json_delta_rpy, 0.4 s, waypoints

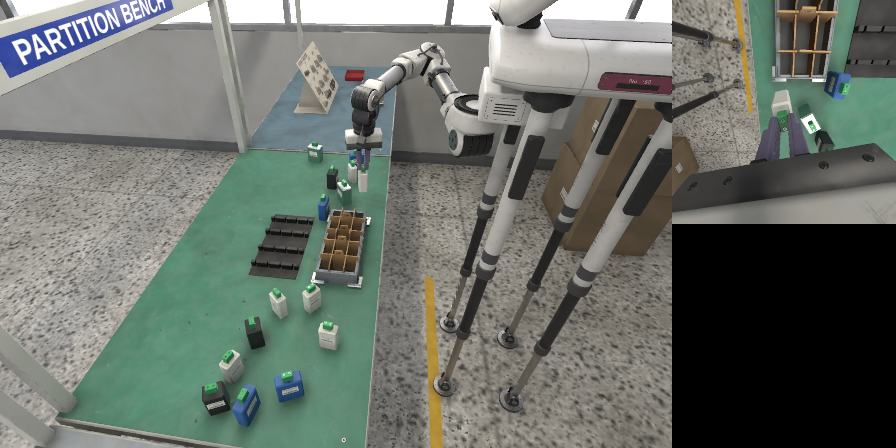R 554 37 212, 0 -1 -100, 93 37 0, 12. Base. Camera 321 1067 852, 24 -73 -64, -96 -29 -2

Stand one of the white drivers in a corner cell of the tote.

{"arm": {"position": {"x": -6.0, "y": 65.4, "z": -25.5}, "rotation": {"roll": 0.2, "pitch": 0.1, "yaw": -13.7}, "grip": 0.00}, "base": {"forward": -0.2, "left": -0.1, "turn_left": 0.0}}
